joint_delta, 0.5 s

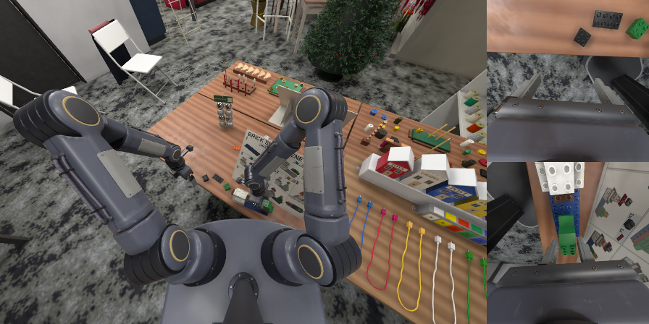R joints -18 60 9 123 -65 40 24, 287 -90 84, -10 -24 -97, 92 -40 0, 37. L joints 15 40 -1 114 -45 27 -11, 401 282 111, 0 0 -100, -59 -81 0, 107. Torso joints 576. Base. Head 0 58. Camera 42 1 835, 53 0 -85, 0 -100 0

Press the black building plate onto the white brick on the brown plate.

R505471516510524516479505 L500494504501504506498472 E500499
